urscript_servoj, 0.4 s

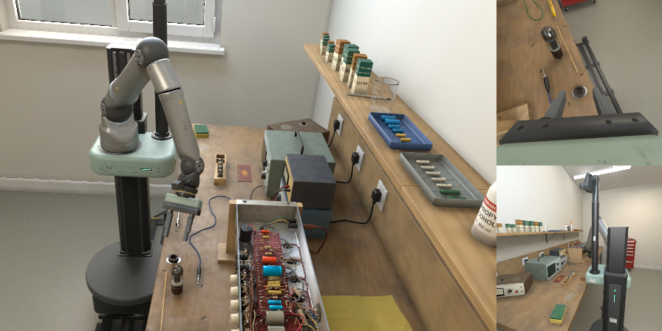R joints -38 40 6 117 -94 36 -37, 506 268 77, 62 -17 -76, -26 -97 0, 51. Torso joints 527. Base. Camera 1519 376 906, -87 8 -49, 5 100 8
servoj([-0.6635, 0.6981, 0.1026, 2.0472, -1.6326, 0.6357, -0.6489])
rq_move(136)
set_torso([0.527])
set_base([0.000, 0.000, 0.0000])

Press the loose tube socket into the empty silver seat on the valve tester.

servoj([-0.6600, 0.7382, 0.0937, 2.0268, -1.6715, 0.6286, -0.6150])
